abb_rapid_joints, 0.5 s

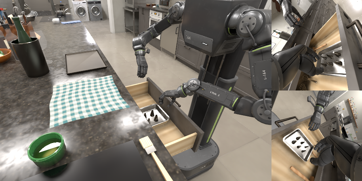R joints 1 61 -25 131 71 -57 -55, 345 -175 870, 26 1 -97, -3 100 0, 26, tips 13 20 104, 18 59 105, 3 59 105, -10 59 102, -23 61 92. L joints 4 41 -72 125 -21 -49 31, 281 26 765, 33 0 -94, -55 81 -19, 27, tips 13 -19 104, 18 -59 105, 3 -59 105, -11 -60 102, -23 -61 91. Torso joints 749. Camera 692 565 1319, -32 -76 -57, -92 39 -1
T_ROB_R: MoveAbsJ [0.6,60.6,-25.5,131.2,71.2,-57.4,-54.5], vmax, fine, tool0;
T_ROB_R: g_MoveTo 26.4;
T_ROB_R: Set_thumb [12.6,19.9,104.3];
T_ROB_R: Set_index [17.6,58.7,105.4];
T_ROB_R: Set_middle [3.4,59.1,104.7];
T_ROB_R: Set_ring [-10.5,58.9,102.3];
T_ROB_R: Set_little [-23.3,60.8,91.9];
T_ROB_L: MoveAbsJ [4.3,41.0,-72.4,125.3,-21.3,-48.7,30.8], vmax, fine, tool0;
T_ROB_L: g_MoveTo 26.8;
T_ROB_L: Set_thumb [12.9,-19.4,104.5];
T_ROB_L: Set_index [17.6,-58.7,105.3];
T_ROB_L: Set_middle [3.5,-58.9,104.8];
T_ROB_L: Set_ring [-10.8,-59.6,102.5];
T_ROB_L: Set_little [-23.0,-60.8,91.4];
Set_torso [748.7];

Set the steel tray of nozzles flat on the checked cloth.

T_ROB_R: MoveAbsJ [3.0,42.1,-39.4,113.0,55.2,-51.7,-61.8], vmax, fine, tool0;
T_ROB_R: g_MoveTo 26.2;
T_ROB_R: Set_thumb [12.7,19.7,104.4];
T_ROB_R: Set_index [17.6,58.0,105.4];
T_ROB_R: Set_little [-23.2,61.4,91.9];
T_ROB_L: MoveAbsJ [33.4,45.2,-86.0,119.6,15.7,-39.5,4.6], vmax, fine, tool0;
T_ROB_L: g_MoveTo 27.0;
T_ROB_L: Set_thumb [13.0,-18.8,104.2];
T_ROB_L: Set_index [17.5,-59.3,105.2];
T_ROB_L: Set_middle [3.5,-58.8,104.9];
T_ROB_L: Set_ring [-10.8,-59.9,102.1];
T_ROB_L: Set_little [-23.0,-61.2,91.4];
